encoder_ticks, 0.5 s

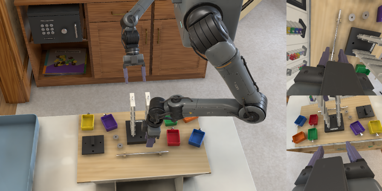R joints 1 54 -48 108 -46 -4 11, 244 -131 156, -4 71 -71, 100 6 0, 74. L joints -39 14 -18 119 10 -70 12, 211 202 111, 14 0 -99, -1 -100 0, 32. Torso joints 677. Base. Camera 352 1223 1449, -8 -69 -72, -100 9 1
2064,2660,1507,3281,1530,2001,2172,74,1609,2210,1849,3399,2166,1250,2184,32,677,0,0,2048

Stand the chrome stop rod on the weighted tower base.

2064,2660,1507,3280,1530,2002,2172,74,1780,2069,1953,3261,2071,947,2122,32,677,0,0,2048
